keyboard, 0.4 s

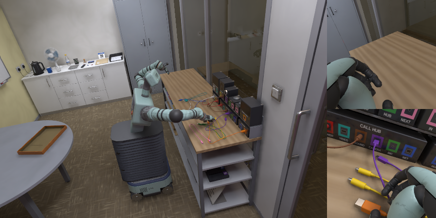R 249 990 1451, 3 88 48, 100 0 -6, 16, tips 14 20 91, 14 59 91, 5 37 62. L -42 771 2123, 52 85 3, 7 0 -100, 15, tips 14 -20 91, 14 -59 92, 6 -36 62. Base. Camera 1013, -7 49 87, 99 13 0

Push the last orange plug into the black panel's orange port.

R> f2 w1
